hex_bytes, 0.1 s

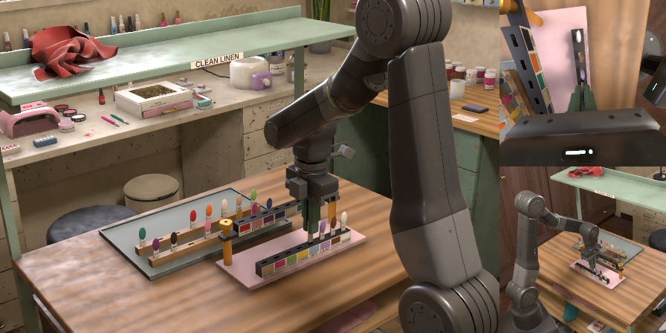R 108 624 1145, 0 100 0, 58 0 -81, 5. Base. Camera 706, -1 39 92, 100 3 0

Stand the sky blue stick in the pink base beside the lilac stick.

8027FF819800800800FF4800800800
